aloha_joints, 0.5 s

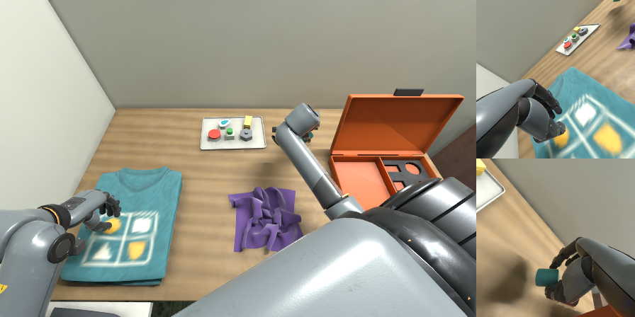R joints -5 23 4 101 -20 -78 38, 462 -522 66, -19 -33 -93, 73 -68 9, 14, tips 16 24 123, 25 65 125, 6 44 65, -13 41 57. L joints -6 35 -19 136 31 -77 4, 438 165 127, -2 1 -100, -81 58 2, 14, tips 17 -31 124, 25 -62 125, 6 -62 125, -14 -63 121. Torso joints 710. Base. Camera 115 -35 655, 51 -28 -81, -47 -88 0
[-0.102, 0.614, -0.340, 2.381, 0.549, -1.352, 0.066, 0.15, 0.017, -0.031, 0.124, 0.025, -0.062, 0.125, 0.006, -0.062, 0.125, -0.014, -0.063, 0.121, -0.079, 0.394, 0.071, 1.758, -0.347, -1.355, 0.657, 0.15, 0.016, 0.024, 0.123, 0.025, 0.065, 0.125, 0.006, 0.044, 0.065, -0.013, 0.041, 0.057, 0.710, 0.000, 0.000, 0.000]

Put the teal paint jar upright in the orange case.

[-0.103, 0.614, -0.339, 2.382, 0.549, -1.352, 0.066, 0.15, 0.017, -0.031, 0.124, 0.025, -0.062, 0.124, 0.006, -0.061, 0.124, -0.014, -0.063, 0.121, -0.130, 0.283, 0.194, 1.901, -0.100, -1.284, 0.659, 0.00, 0.019, 0.038, 0.120, 0.024, 0.051, 0.120, 0.006, 0.044, 0.064, -0.013, 0.041, 0.057, 0.710, 0.000, 0.000, 0.000]
